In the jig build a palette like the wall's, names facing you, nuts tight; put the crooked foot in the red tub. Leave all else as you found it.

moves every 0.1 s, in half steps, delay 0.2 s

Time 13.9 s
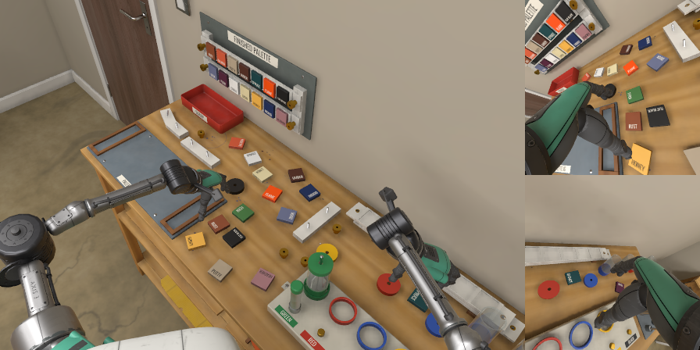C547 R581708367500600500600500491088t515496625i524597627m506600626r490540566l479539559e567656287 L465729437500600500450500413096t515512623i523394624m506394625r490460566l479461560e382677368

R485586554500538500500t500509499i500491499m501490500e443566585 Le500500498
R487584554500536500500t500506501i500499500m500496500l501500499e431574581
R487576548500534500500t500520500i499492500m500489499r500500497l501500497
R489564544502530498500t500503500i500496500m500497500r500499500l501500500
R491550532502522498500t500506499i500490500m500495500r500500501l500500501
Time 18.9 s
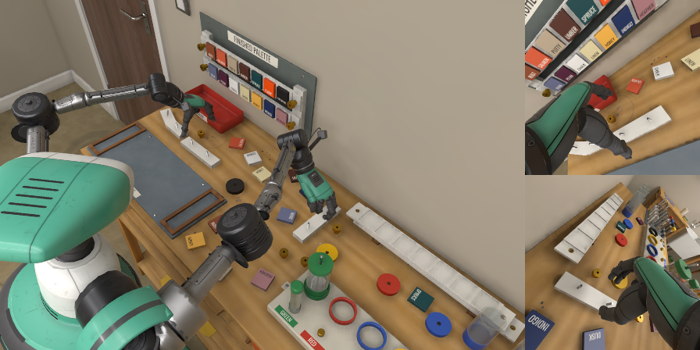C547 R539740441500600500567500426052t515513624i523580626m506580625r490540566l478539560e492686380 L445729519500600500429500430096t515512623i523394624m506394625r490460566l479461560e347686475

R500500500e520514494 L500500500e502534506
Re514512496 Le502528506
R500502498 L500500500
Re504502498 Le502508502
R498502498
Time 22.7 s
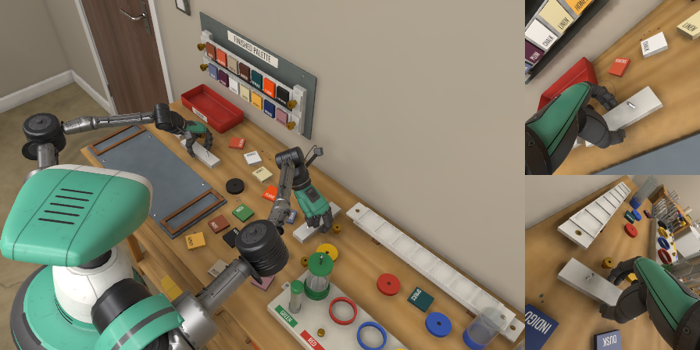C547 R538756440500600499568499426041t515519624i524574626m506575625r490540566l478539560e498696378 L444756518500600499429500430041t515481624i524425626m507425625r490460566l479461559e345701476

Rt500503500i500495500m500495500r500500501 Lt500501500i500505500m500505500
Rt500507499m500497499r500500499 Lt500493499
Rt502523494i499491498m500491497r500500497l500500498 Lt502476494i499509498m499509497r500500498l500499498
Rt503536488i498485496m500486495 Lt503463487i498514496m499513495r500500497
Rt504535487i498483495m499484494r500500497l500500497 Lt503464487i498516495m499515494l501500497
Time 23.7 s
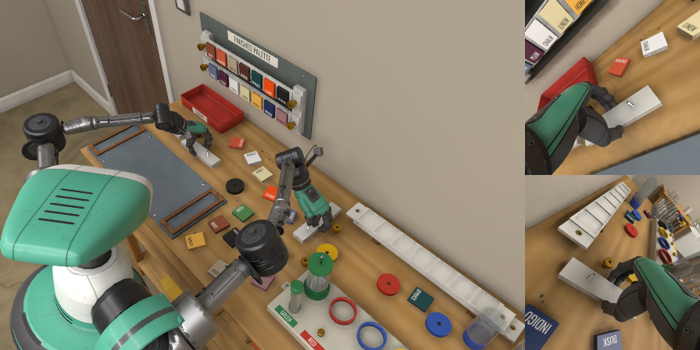C547 R538756440500600499568499426034t515523624i524572625m506572625r490540561l479540555e498696378 L444756518500600499429500430034t515477624i524428625m507428625r491460560l479460555e345701476

Rt502522494i498488497m499489497r500501497l500500498 Lt502477493i499512497m499512496r500499497l500499498
Rt502520495i499489498m499490498l500501498 Lt502478494i499511498m499511497l500499498
Rt502519495i499490498r499501498 Lt502479495
Rm500491497l500501499 Lm500510497r499499499l500499499
Rr500501499
Rt502521495m500490497r500502499 Li499510498r499499499
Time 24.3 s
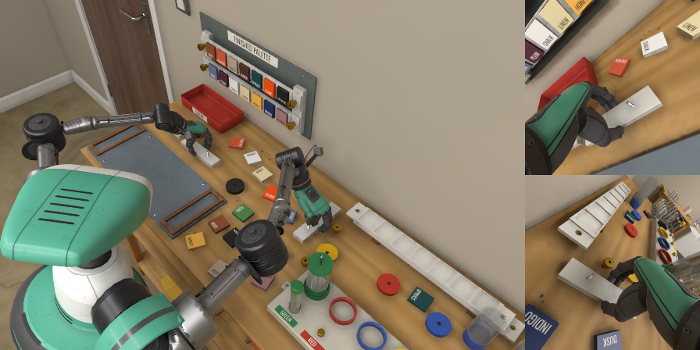C547 R538756440500600499568499426035t515522624i524572626m506572625r490542557l478541552e498696378 L444755518500600500429500430035t515477624i524428625m506428625r491459557l478459552e345701476

R498486500500498500500t502523494i499488497m500489497 L500488500r500498499
R494460500500494498500 L496464500500498500500t502479494
R480446502500478498500 L476450504500486500500
R456454505500456500500e519444462 L442454511500468500500
R434474507500436500500e525446452 L414470519500450500500t502478494i498511498m499511497
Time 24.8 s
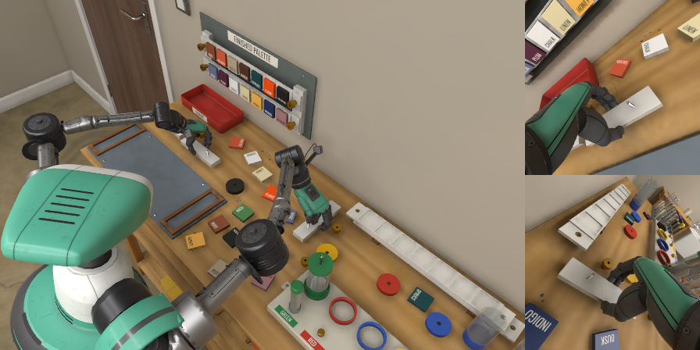C547 R538751441501600499570499429035t515522624i524572625m506572625r490543556l478542551e499692376 L443751518500600499430500429035t515477624i524428625m507428625r490457556l478458551e344701476

R420488507500424500500e525452450 L400484524500442500500t502477493i498512497
R416496511500420502500e523464450 L394496526500440502500m499511496
R416500511498418502500e517470454 L394500526500438502500
R416498511500418502500e515478462 L394498524500438502500t502477493m500512496
R416500509500418502500e515484462 L392500524500438502500t502475493
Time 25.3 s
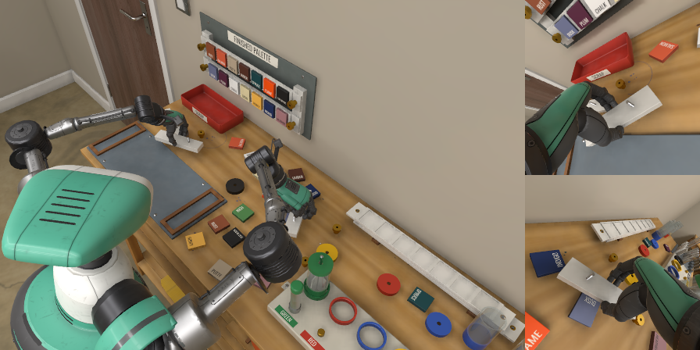C547 R520747443501600499598499481035t515522624i524572625m506572625r490543556l478542551e505681364 L421746524500600500468500405034t515477624i523428625m506428625r490457556l478458551e331705469

R416498511500418502500e513488466 L392500526500438502500i499513497
R416502511500418502500e514498472 L392502526500436502500
R418498513500418502500e514496470 L392498526500436502500
R418498511500418502500 L392498526500438502500i499512497e484510482
R416498509500418502500 L398500524500442502500e488512488
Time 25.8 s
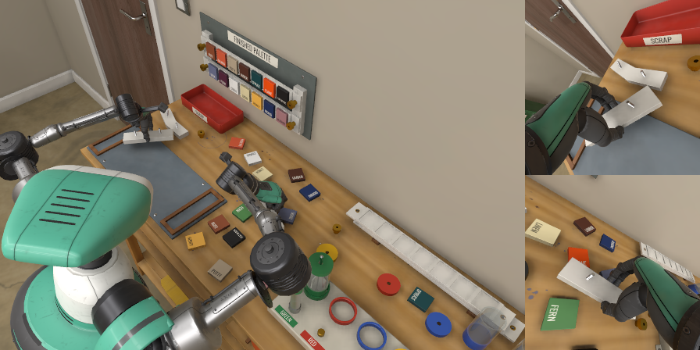C547 R498747447501600499585500552035t515522624i524572625m506572625r490543556l478542551e508678356 L394746530501600500523500403034t515477624i523428625m507428625r490457556l478458551e324708463

R416502511500418502500 L408500521500446502500e494510492
R420500513500418502500 L426500519500456502500
R418500513500418502500 L448500513500470502500
R418500511500418502500e506522508 L470506506500482502500
R418498511500418504500e500526520 L486514502
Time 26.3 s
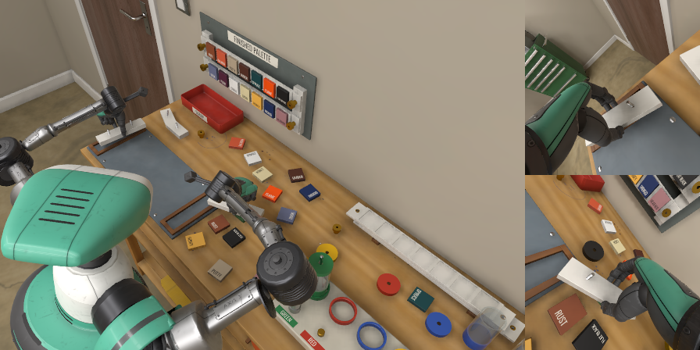C547 R477747450502600499528500596035t515522624i524572625m506572625r490543556l478542551e511681353 L371746536501600500564499423034t515477624i523428625m507428625r490457556l478458551e322710461

R418498513500420504500e498532528 L496516500
R420500513500420502500e495540538 L500510500
R428500513500428502500e491544542
R438498511500438502500e489542540
R452500507500454502500e487534536
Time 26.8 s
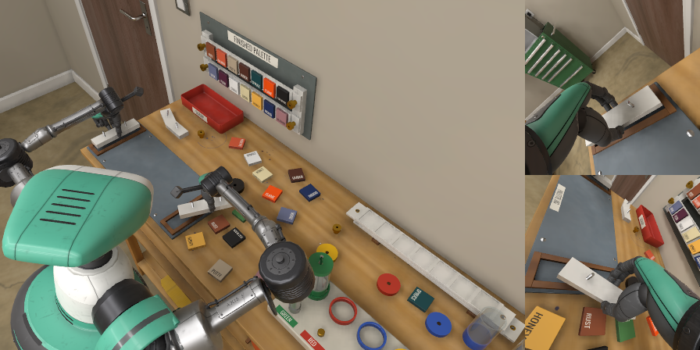C547 R456747453501600500458501591035t515522624i524572625m506572625r490543556l478542551e510689361 L368749536500600500568500426034t515477624i523428625m507428625r490457556l478458551e321711461

R470500502500468502500e490524524
R484504502500482502500
R494516500
R498518500
hold
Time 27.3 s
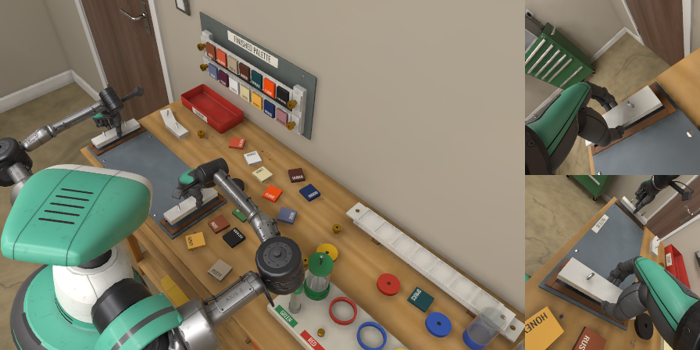C547 R447748454500600499432501573035t515522624i524572625m506572625r490543556l478542551e508695367 L368749536500600500568500426034t515477624i523428625m507428625r490457556l478458551e321710461

hold
hold
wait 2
R502498498
hold
hold
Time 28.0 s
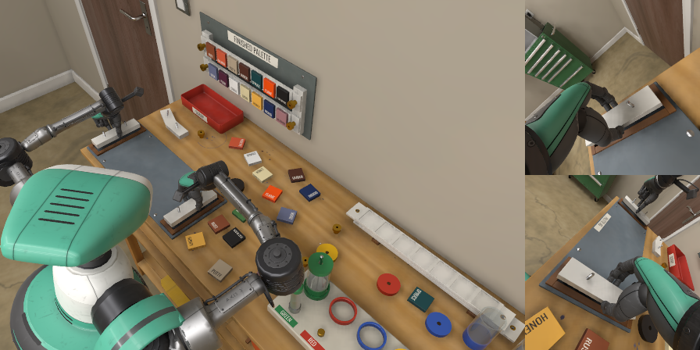C547 R447750454500600499432501573035t515522624i524572625m506572625r490543556l478542551e508696367 L368749536500600500568500426034t515477624i523428625m507428625r490457556l478458551e321710461

hold
R502508502504502498500 L500508496502500498500
R502518502506502496500 L500516496
R502522502 L500520496502502498500
R500518500 L500516498
R500510500
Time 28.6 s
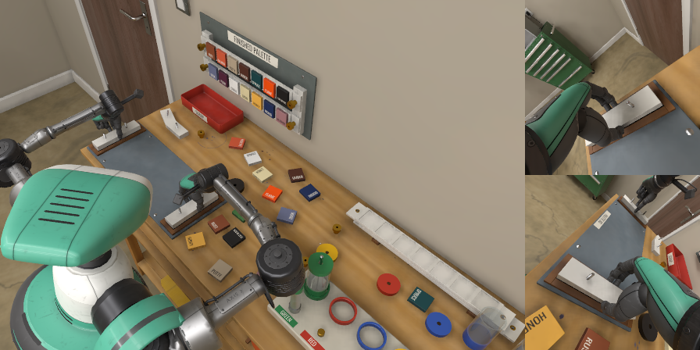C547 R448753455502600502433500574035t515522624i524572625m506572625r490543556l478542551e508697366 L368752536501600501567500426034t515477624i523428625m507428625r490457556l478458551e321711460

L500502500
hold
hold
Rt502517496i499492498m499492497 Lt502481495i499509498m499509497
R500498498t500506499i500497499m500497499 L500496498t500494499i500503499m500503499
Rt500499500i500501500m500501500 Lt500501500i500499500m500499500
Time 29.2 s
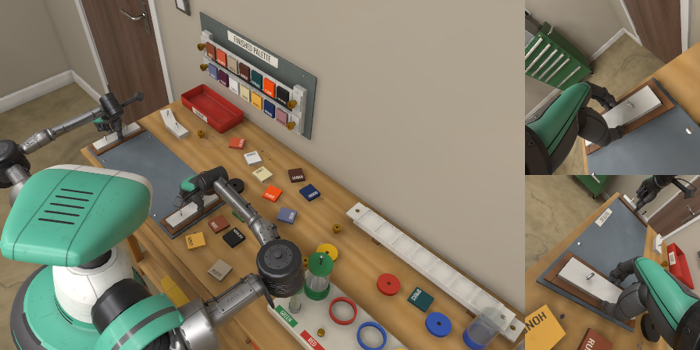C547 R448754455502600502433500574035t515522624i524572625m506572625r490543556l478542551e508697366 L368753536501600501567500426034t515477624i523428625m507428625r490457556l478458551e320711460

Rt500499500i500501500 Lt500501500i500499500
Rt500498500i500502500m500502500 L500498500t500501500i500498500m500498500
R500494500t500498500i500502500m500502500 L500494500t500502500i500498500m500498500
R502474500t500495500i500504500m500505500r500499501l500499501 L502474500t500506500i500496500m500496500r500501501l500501501
R506452498500502500500t500497500i500503500m500503500r500499502 L508452498500502500500t500504500i500497500m500497500r500501502
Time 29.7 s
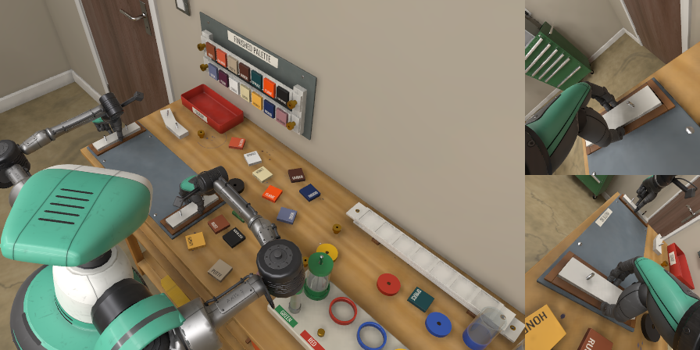C547 R448754455502600502433500574040t515520624i524574625m506574625r490543556l478542551e508697366 L368753536501600501567500426039t515480624i523425625m506425625r490457556l478458551e320711460

R530436496500510500500t500496500i500503500m500503500r500498506l501498505e508462476 L532438493500510500500t500504500i500497500m500497500r500502506l501503503
R556434491500520500500i500502500r500499504l501499504e513462464 L560440487500518500500r500501504l501502506
R584454489500530500500t500496500i500504500m500503500r500497504e521472450 L586460481500526500500t500503500i500497500m500497500
R602480484498534502500t500498500i500502500m500502500r500498504l500500502e525488444 L602482476498530500500r500502504
R610496484498536502500t500496500i500504500m500504500 L608498476498532502500t500504500i500497500m500496500l500500502
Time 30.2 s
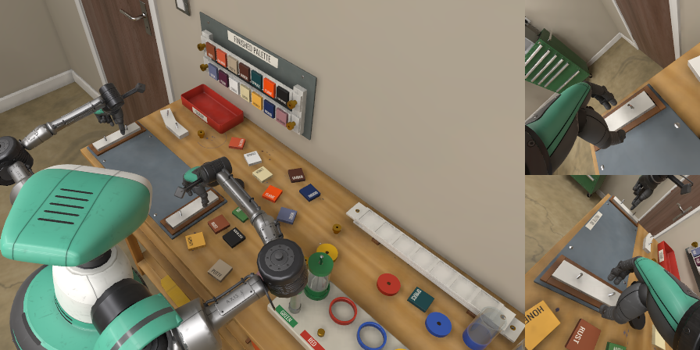C547 R455741454502600502440500580049t515515624i524579625m506579625r490541561l479540556e511690359 L376741534502600501560500420049t515485624i523421625m506421625r490459561l479461556e324708464

R610498486498538500500t500498500i500502500m500502500l500500502 L610500478500532500500m500498500l500500502
R610500486500538500500t500495500i500504500m500505500r500501501l500500502 L608500478500532500500t500504500i500496500m500497500r500500502
R610498484500538500500t500498500i500502500m500502500r500501501 L606498476500532500500t500502500i500498500
R610498484500538500500t500495500i500505500m500505500r500501501e509492458 L608498476500532500500t500504500i500496500m500496500r500499501
R608498484498538500500t500498500i500502500m500502500r500500501 L608500476500532500500t500502500i500498500m500498500e556472529
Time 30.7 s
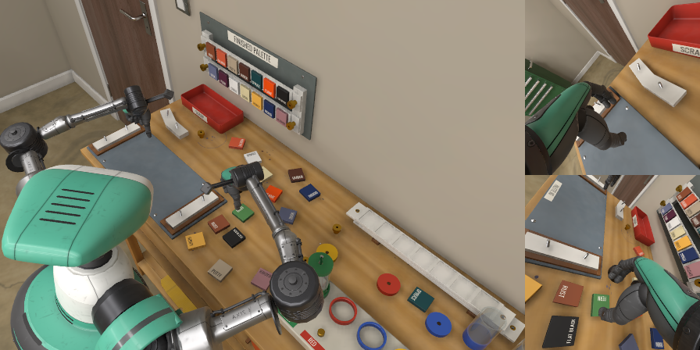C547 R483740450501600501469499595059t515510624i524584625m506584625r490540565l478540558e516690345 L404740528500600500535500406058t515490624i523416625m507417625r490461565l478461559e336702472

R602498486500534500500t500495500i500504500m500504500r500500501l501499501 L606500476500532500500t500504500i500496500m500496500e558472525
R592498489500532500500t500498500i500502500m500502500 L606498476500532498500i500498500m500498500e560472523
R572500489500524500500t500497500i500503500m500503500 L602500478500532498500t500504500i500496500m500496500e562478519
R550498493500516500500 L592500481500528498500
R524498498500508500500 L562514487500520500500i500498500
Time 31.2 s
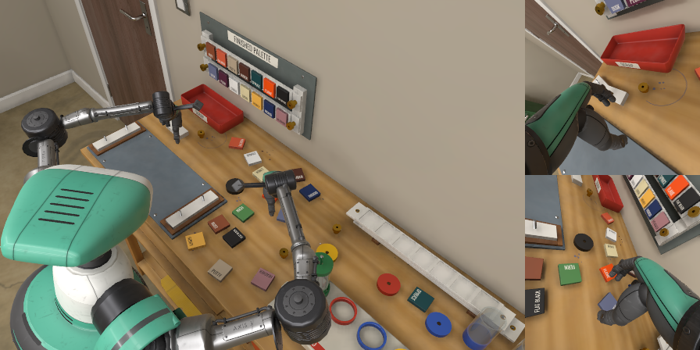C547 R509740446500600500500500600068t515505624i524588625m507589625r490540566l479539560e518689337 L432740522500600500507500400067t515494624i523412625m507412625r490460566l478461559e351695478

L532524491500510500500
L510518498
hold
hold
R500500498
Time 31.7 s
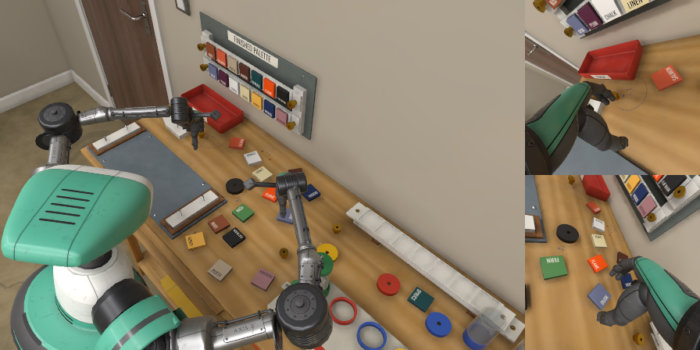C547 R514739445500600500505500600071t515504624i524590625m507590625r490540566l479539560e518689337 L443743520500600500495500400072t515496624i523410625m507410625r490460566l478461559e357695480

B500499500
B500494500
B500485500
B500474500
B500464500
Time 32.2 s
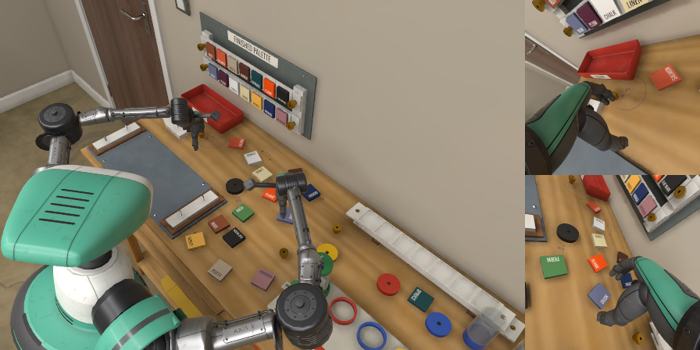C547 R515739444500600500505500600071t515504624i524590625m507590625r490540566l479539560e519689335 L444744519500600500495500400072t515496624i523410625m507410625r490460566l478461559e359695478

B501454500
B501446501
B501440501
B500435501
B501432500
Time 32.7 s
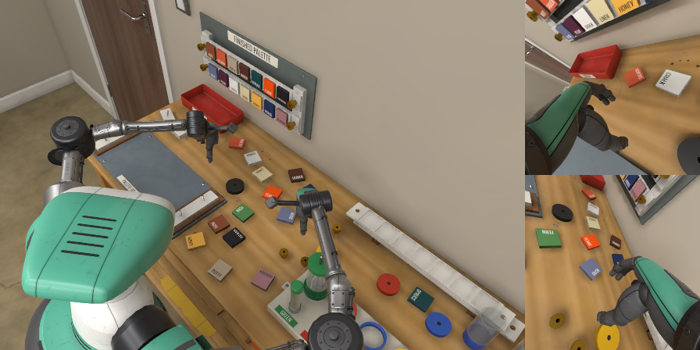C547 R532740426500600500505500600071t515504624i524590625m507590625r490540566l479539560e536689318 L461744501500600500496500400072t515496624i523410625m507410625r490460566l478461559e375695460

B501431501
B501431501
B500433501
B500437500
B501444500
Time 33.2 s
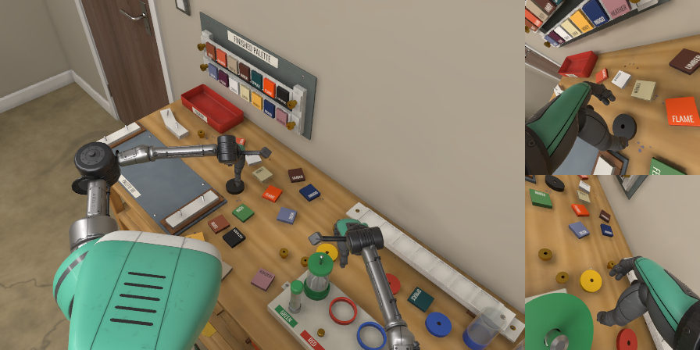C547 R555740400500600500505500600071t515504624i524590625m507590625r490540566l479539560e560689292 L484743475500600500496500400072t515496624i523410625m507410625r490460566l478461559e399695434

B501451500
B500460501
B500469501
B500480500
hold
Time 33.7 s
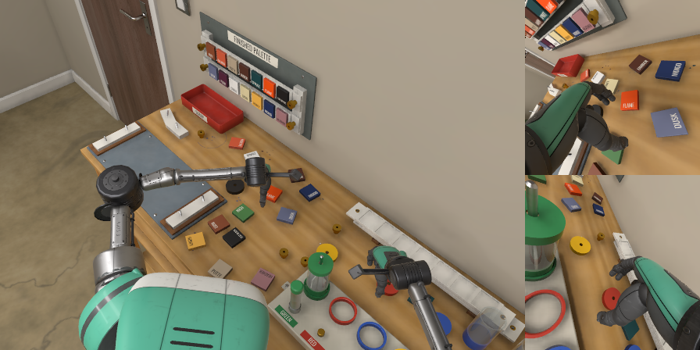C547 R572740383500600500504500600071t515504624i524590625m507590625r490540566l479539560e576689275 L501743457500600500496500400072t515496624i523410625m507410625r490460566l478461559e414695417

hold
hold
hold
hold
hold
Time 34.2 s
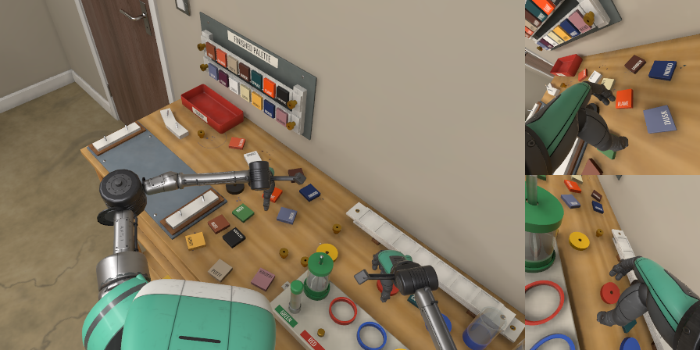C547 R572740382500600500504500600071t515504624i524590625m507590625r490540566l479539560e577689273 L501744456500600500496500400072t515496624i523410625m507410625r490460566l478461559e416695415

hold
hold
hold
hold
hold
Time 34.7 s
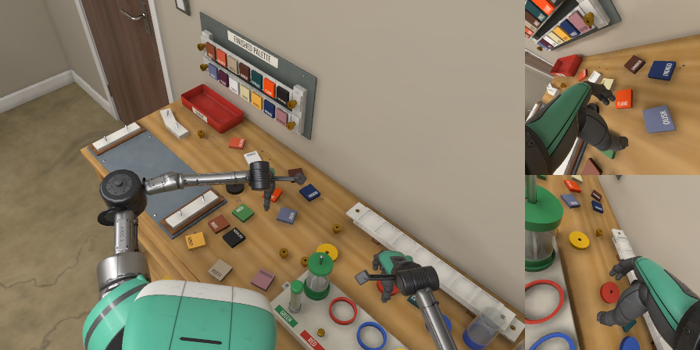C547 R573740382500600500505500600071t515504624i524590625m507590625r490540566l479539560e577689273 L502743456500600500496500400072t515496624i523410625m507410625r490460566l478461559e416695415

R504476498 L520490496500506500500
R512454498500504500500 L544484491500512500500
R536438495500512500500 L574486485500522500500
R562444493500522500500 L594496479500528500500
R588460491500530500500 L606500476500532500500
R602484488500534500500e498490498 L610500476500534500500e576486499
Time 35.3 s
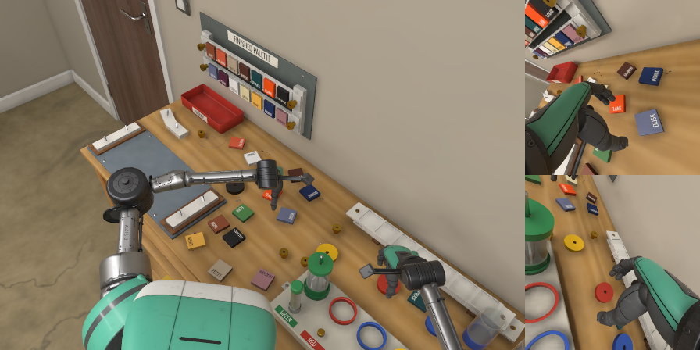C547 R578730381500600500510500599071t515504624i524590625m507590625r490540566l479539560e577686272 L512741454500600500485500401072t515496624i523410625m507410625r490460566l478461559e426693416

R606496486500536500500e500494502 L612498478500534498500
R606498488500538500500e498496506 L610498478502534498500
R606500486500538500500e500500514 L610500476500534498500
R606500488500536498500 L610498476500532498500
R606500488500536498500 L610500476500532498500
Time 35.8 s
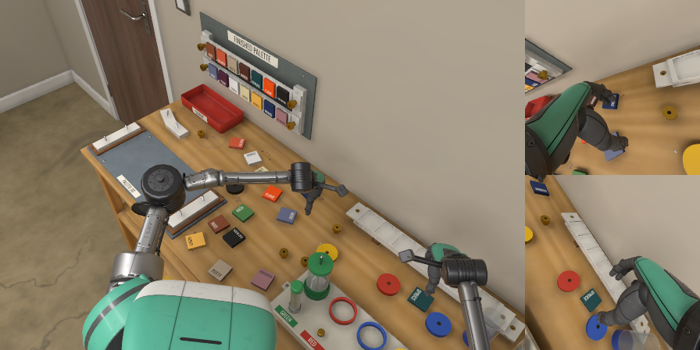C547 R604727378499600500540500592071t515504624i524590625m507590625r490540566l479539560e576685273 L540741448499600500456500410072t515496624i523410625m507410625r490460566l478461559e447692415

R606502488500536498500 L610498478502534498500
R604510488500536500500 L604500480502532498500
R596524488500534500500 L596500480502528498500
R572548493500526498500 L574500485500522498500
R546566495500516498500e498524522 L550498489500516498500
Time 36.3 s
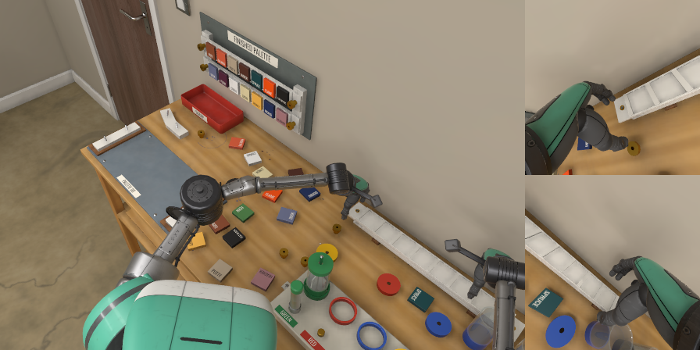C547 R631728374499600500567501574071t515504624i524590625m507590625r490540566l479539560e575689283 L568741442499600500433499426072t515496624i523410625m507410625r490460566l478461559e470696406

R520564498 L522498496
R504544500500502498500
R498524500
hold
L500498500
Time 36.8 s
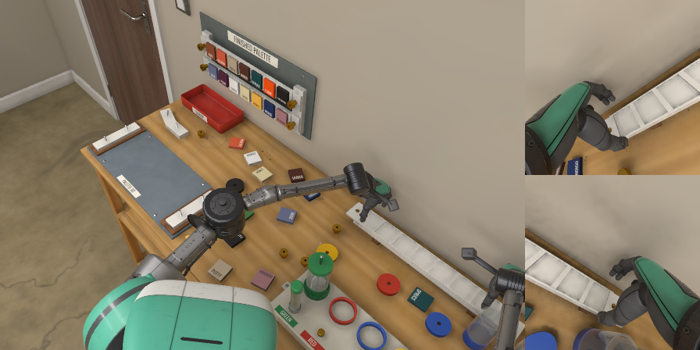C547 R639742373500600500574500567071t515504624i524590625m507590625r490540566l479539560e575694286 L577742440500600500426500433072t515496624i523410625m507410625r490460566l478461559e476697402

hold
L500498500
hold
R498498500
R498498502
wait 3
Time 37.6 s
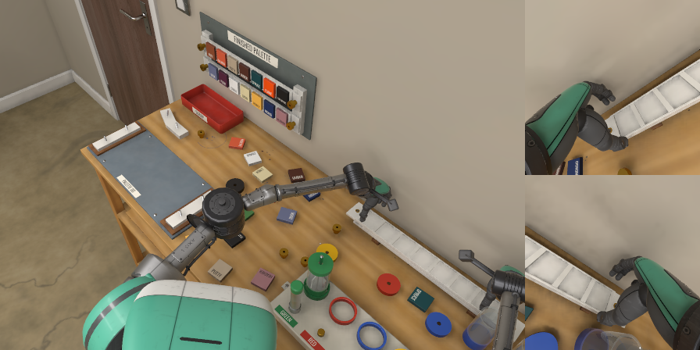C547 R639742374500600500574500567071t515504624i524590625m507590625r490540566l479539560e575694286 L577741440500600500426500432072t515496624i523410625m507410625r490460566l478461559e476697402

R498522496 L500520500
R500542494 L500542502e498512502
R502550494 L500550502
R502540498t500503500i500497500m500497500 L500540502t500498500i500503500m500503500
R500524498t500508500i500491500m500492500 L498524500t500492500i500509500m500508500
